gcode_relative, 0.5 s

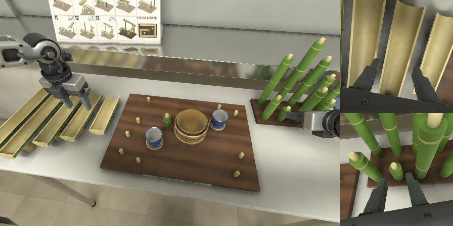R 497 -352 87, 71 12 -70, 17 -99 0, 34. L 442 368 86, 0 0 -100, -1 -100 0, 58. Base. Head 8 52. Camera 115 10 512, 62 8 -78, 14 -99 0

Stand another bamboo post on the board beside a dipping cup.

T1 G91 G1 X21.1 Y4.5 Z-18.8 A-0.5 B-0.1 C0.0 S40.2
